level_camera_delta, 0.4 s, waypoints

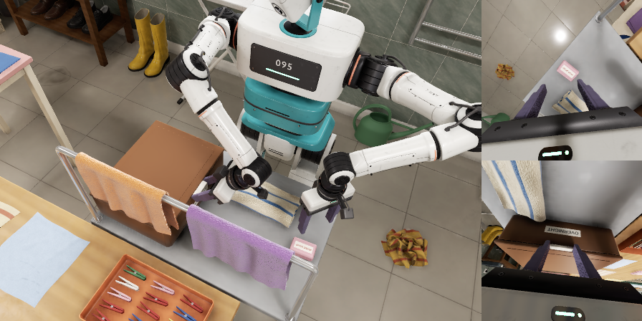R -81 954 616, -58 77 29, -45 0 -89, 60. L 247 927 494, 0 100 0, -92 0 -40, 80. Base. Camera 1066, 3 79 61, 100 -4 0

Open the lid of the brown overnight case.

R501500505500499500493 L500500500
